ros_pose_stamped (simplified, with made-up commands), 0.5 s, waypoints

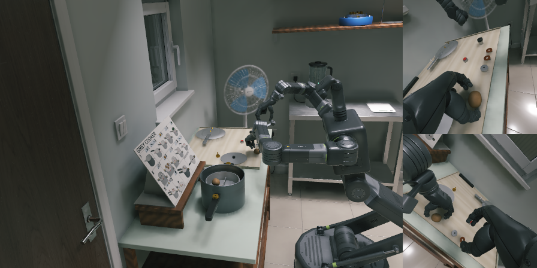R 462 -257 202, 0 0 -100, 99 13 0, 46, tips 15 16 124, 24 77 125, 6 77 125, -10 40 66, -21 39 60. L 507 -155 50, -13 -11 -99, -64 76 0, 59, tips 15 -10 124, 24 -84 125, 6 -84 125, -10 -40 67, -21 -39 60. Base. Camera 348 1667 911, 25 -89 -38, -97 -24 -7
right_pose: {position: {x: 0.4618, y: -0.2570, z: 0.2019}, orientation: {x: -0.661, y: -0.750, z: 0.001, w: 0.000}}
right_gripper: {position: 0.0459}
right_thumb: {thumb_x: 0.0150, thumb_y: 0.0165, thumb_z: 0.1243}
right_index: {index_x: 0.0240, index_y: 0.0774, index_z: 0.1254}
right_middle: {middle_x: 0.0062, middle_y: 0.0773, middle_z: 0.1252}
right_ring: {ring_x: -0.0097, ring_y: 0.0402, ring_z: 0.0659}
right_little: {little_x: -0.0214, little_y: 0.0388, little_z: 0.0596}
left_pose: {position: {x: 0.5075, y: -0.1548, z: 0.0495}, orientation: {x: 0.342, y: -0.936, z: 0.028, w: 0.082}}
left_gripper: {position: 0.0594}
left_thumb: {thumb_x: 0.0151, thumb_y: -0.0099, thumb_z: 0.1245}
left_index: {index_x: 0.0237, index_y: -0.0841, index_z: 0.1254}
left_middle: {middle_x: 0.0063, middle_y: -0.0844, middle_z: 0.1253}
left_ring: {ring_x: -0.0099, ring_y: -0.0401, ring_z: 0.0666}
left_little: {little_x: -0.0213, little_y: -0.0389, little_z: 0.0601}
base: {forward: 0.0000, left: 0.0000, turn_left: 0.000}

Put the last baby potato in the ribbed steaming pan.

right_pose: {position: {x: 0.4621, y: -0.2571, z: 0.2019}, orientation: {x: -0.661, y: -0.750, z: 0.001, w: 0.000}}
right_thumb: {thumb_x: 0.0151, thumb_y: 0.0167, thumb_z: 0.1243}
right_index: {index_x: 0.0240, index_y: 0.0778, index_z: 0.1254}
right_middle: {middle_x: 0.0062, middle_y: 0.0770, middle_z: 0.1252}
right_ring: {ring_x: -0.0097, ring_y: 0.0401, ring_z: 0.0659}
right_little: {little_x: -0.0212, little_y: 0.0388, little_z: 0.0597}
left_pose: {position: {x: 0.5072, y: -0.1543, z: 0.0376}, orientation: {x: 0.342, y: -0.936, z: 0.028, w: 0.082}}
left_gripper: {position: 0.0598}
left_thumb: {thumb_x: 0.0155, thumb_y: -0.0090, thumb_z: 0.1242}
left_middle: {middle_x: 0.0063, middle_y: -0.0847, middle_z: 0.1253}
left_little: {little_x: -0.0210, little_y: -0.0390, little_z: 0.0602}
base: {forward: 0.0001, left: 0.0002, turn_left: 0.000}
